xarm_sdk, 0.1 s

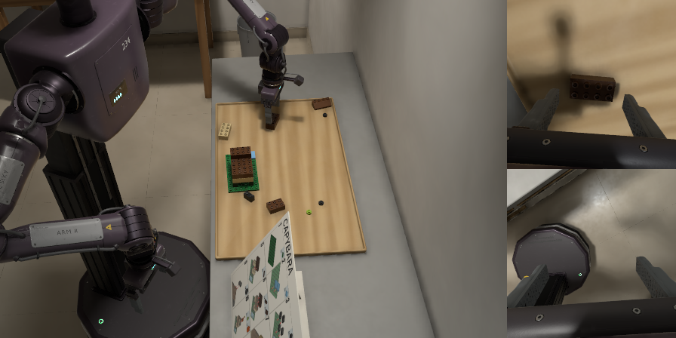R 306 -297 114, 0 0 -100, 0 -100 0, 110. L 336 473 60, 0 0 -100, 6 -100 0, 80. Base. Camera 824 -846 1286, -27 63 -73, 93 37 -3
right.set_servo_cartesian([305.6, -296.9, 113.6, 180.0, 0.2, 0.0])
right.set_gripper_position(850)
left.set_servo_cartesian([335.5, 473.2, 59.8, 179.9, -0.1, 3.5])
left.set_gripper_position(615)
base.move(0.0, 0.0, 0.0)

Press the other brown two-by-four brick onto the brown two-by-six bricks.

right.set_servo_cartesian([305.9, -296.8, 113.5, 180.0, 0.2, 0.0])
left.set_servo_cartesian([336.2, 473.0, 59.8, 180.0, -0.1, 3.5])
base.move(0.0, -0.1, 0.0)
